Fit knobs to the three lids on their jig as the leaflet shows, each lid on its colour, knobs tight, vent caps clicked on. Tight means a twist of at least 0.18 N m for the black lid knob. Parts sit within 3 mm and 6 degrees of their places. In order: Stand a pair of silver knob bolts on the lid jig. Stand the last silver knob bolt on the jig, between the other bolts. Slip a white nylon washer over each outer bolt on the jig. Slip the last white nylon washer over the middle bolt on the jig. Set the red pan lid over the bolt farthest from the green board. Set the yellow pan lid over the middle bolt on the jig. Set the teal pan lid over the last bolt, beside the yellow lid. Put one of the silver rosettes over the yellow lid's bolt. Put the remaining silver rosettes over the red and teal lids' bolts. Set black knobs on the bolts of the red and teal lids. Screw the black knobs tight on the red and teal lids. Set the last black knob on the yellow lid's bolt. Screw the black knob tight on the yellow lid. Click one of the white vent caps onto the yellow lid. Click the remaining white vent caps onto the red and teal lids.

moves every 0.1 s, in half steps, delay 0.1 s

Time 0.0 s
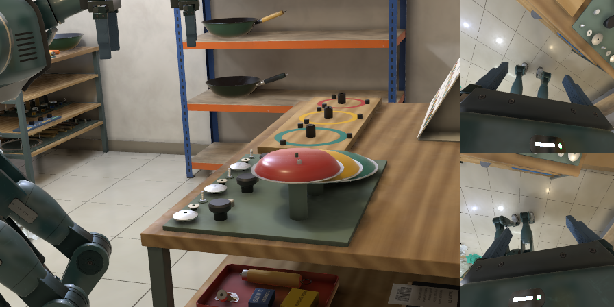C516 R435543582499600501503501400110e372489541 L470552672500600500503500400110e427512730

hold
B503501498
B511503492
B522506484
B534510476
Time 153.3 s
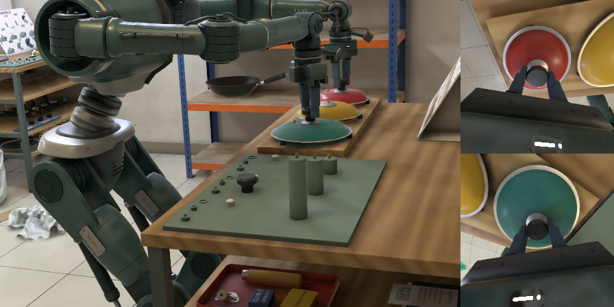C516 R539597662501600500516500401040e488543607 L573599754501600500421501438040e502539779

R500518500502622499500 L500518500502620501500
R500518500502620499500 L500518500502618499500
R500518500502620501500 L501518502500620500500
R501518502502622501500 L501518502501620502500
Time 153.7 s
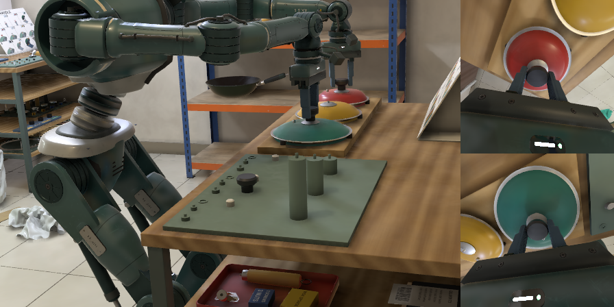C516 R539597662501600500434500425040e488543607 L573599754501600499402501521040e502539779

R501518502502622499500 L501518502502618499500
R501518502502622499500e498522499 L501518502502620499500e499496502
R500518500502620499500 L500518500502620499500
R502518499502622499500 L500518500502620499500
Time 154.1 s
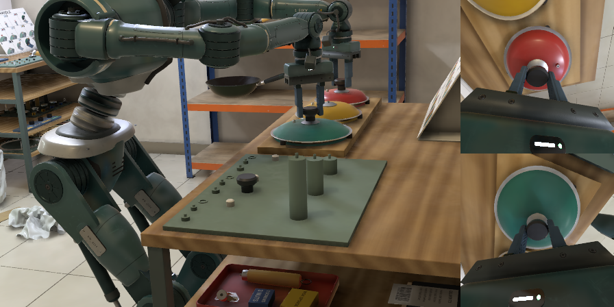C516 R539598662501600500400501504040e488546607 L573599754500600500453500588040e502539779

R502518499500622500500 L500518500500618500500
R500518500500622500500 L500518500500620500500
R500518500500622500500 L500518500501620502500
R502518499500620500500 L500518500501620502500
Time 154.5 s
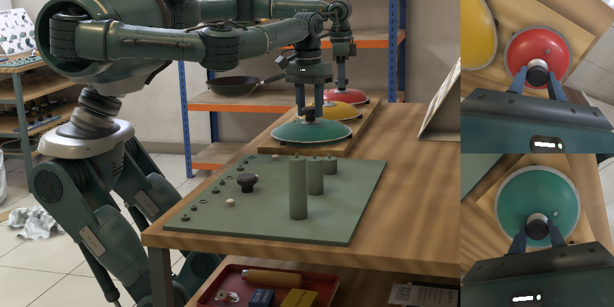C516 R539598662500600500440500580040e488547607 L573599754501600500536500593040e502539779

R500518500500622500500 L500518500501620502500
R500518500500622500500 L501518502500620500500
R500518500500618500500 L501518502502620499500e501494502
R500518500500602500500 L501518502502620499500e498494501
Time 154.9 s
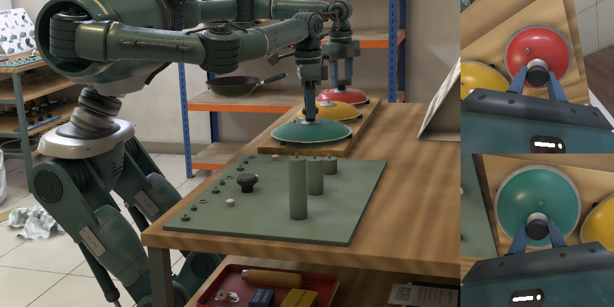C516 R539598662501600500522500598040e488548608 L573599754501600499595500532040e502539779

R500518500502578501500 L501518502502616499500
R500518500501552502500 L500518500502598499500
R500518500501534502500e497520503 L500518500502576499500
R500518500501520502500e499516504 L500518500501548502500
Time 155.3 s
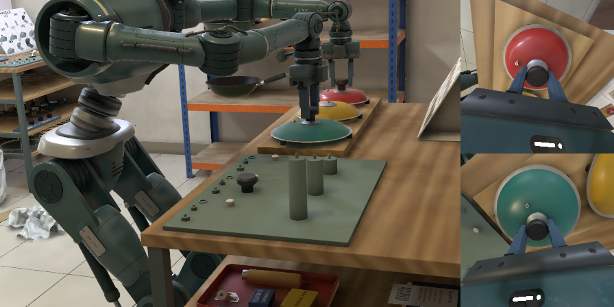C516 R539598662501600500559499581040e488550608 L573599754501600500593499463040e502539779

L500518500501524502500
L500518500501514502500
R502516499499504502500 L500518500501512502500
L500518500501510502500
